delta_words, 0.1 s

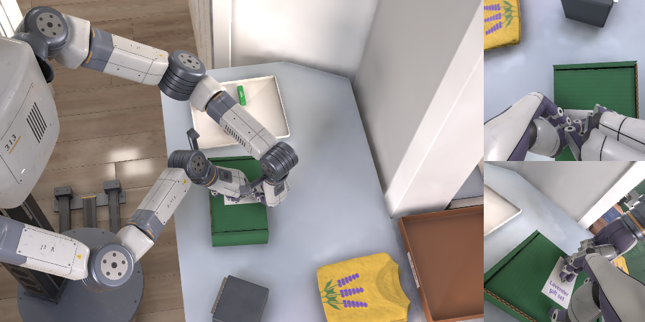R -6 1488 736, -1 100 -1, 99 1 10, 52, tips 15 14 124, 24 79 125, 6 82 125, -9 40 66, -21 39 59. L 63 1489 747, -45 73 52, -48 -68 55, 0, tips 15 -39 123, 23 -49 125, 5 -45 123, -10 -42 58, -22 -41 53. Base. Camera 2443, 2 87 49, 100 -2 0

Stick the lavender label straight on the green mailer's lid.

R left 1 down 4 tipaway 0 open 5t500499500i501507500m500502500r500500500l500500499 L left 1 down 5 away 3 tipleft 1t501496499i500502499m500496502r500500500l500501501 B500500500
